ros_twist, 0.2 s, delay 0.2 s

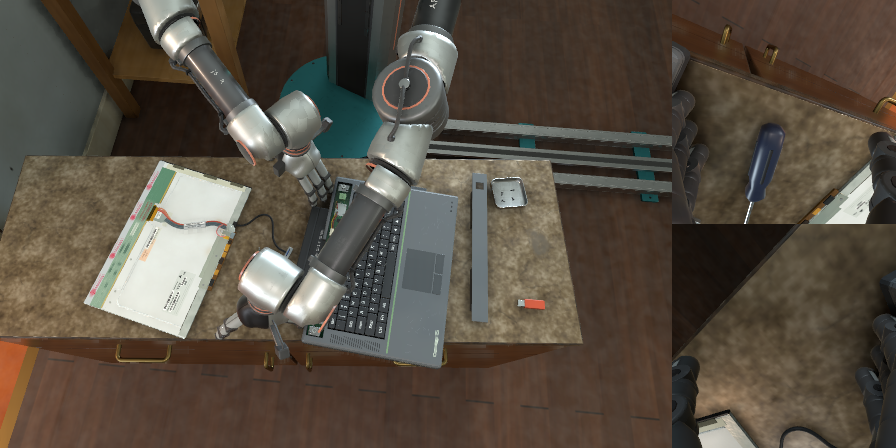R 481 161 675, -2 -8 -100, 15 98 -9, 126, tips 0 -76 145, 23 73 147, 0 74 146, -23 65 150. L 784 270 687, 19 -13 -97, 73 -64 23, 126, tips 0 75 145, 23 -73 147, 0 -74 147, -23 -68 149. Base. Camera 840 472 1568, -32 -19 -93, -50 86 -1

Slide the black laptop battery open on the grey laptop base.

right_twist: {linear: {x: 0.000, y: 0.007, z: -0.002}, angular: {x: 0.00, y: 0.00, z: -0.19}}
right_gripper: {position: 0.126}
right_thumb: {thumb_x: 0.000, thumb_y: 0.000, thumb_z: 0.000}
right_index: {index_x: 0.000, index_y: 0.000, index_z: 0.000}
right_middle: {middle_x: 0.000, middle_y: 0.000, middle_z: 0.000}
right_ring: {ring_x: 0.000, ring_y: 0.016, ring_z: -0.008}
left_twist: {linear: {x: 0.002, y: 0.018, z: -0.002}, angular: {x: 0.02, y: 0.03, z: 0.21}}
left_gripper: {position: 0.126}
left_thumb: {thumb_x: 0.000, thumb_y: 0.000, thumb_z: 0.000}
left_index: {index_x: 0.000, index_y: 0.000, index_z: 0.000}
left_middle: {middle_x: 0.000, middle_y: 0.000, middle_z: 0.000}
left_ring: {ring_x: 0.000, ring_y: -0.011, ring_z: -0.004}
cmd_vel: {linear: {x: 0.000, y: 0.000}, angular: {z: 0.00}}
